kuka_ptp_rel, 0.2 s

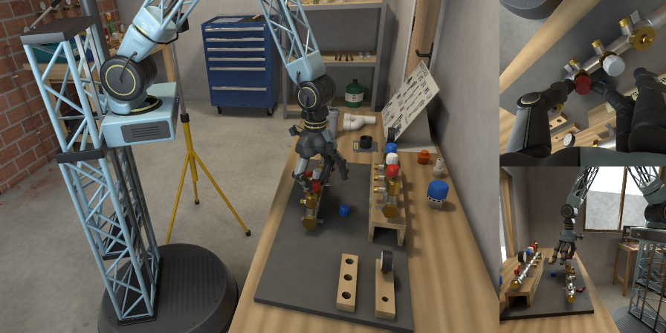R joints 14 39 -16 117 24 26 -74, 574 -261 138, 2 0 -100, 90 44 2, 28, tips 0 -27 175, 30 97 176, 0 25 177, -30 94 176. Torso joints 585. Base. Camera 303 -1137 733, 8 86 -51, 99 -13 -7

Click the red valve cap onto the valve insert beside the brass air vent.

PTP_REL {A1 -0.50, A2 -1.21, A3 -0.68, A4 0.00, A5 -0.69, A6 1.23, A7 0.59}
SET_thumb({thumb_x 0.0, thumb_y -2.0, thumb_z 0.5})
SET_index({index_x 0.0, index_y 2.4, index_z -1.2})
SET_middle({middle_x 0.0, middle_y 1.4, middle_z 0.5})
SET_ring({ring_x 0.0, ring_y 1.9, ring_z -0.9})
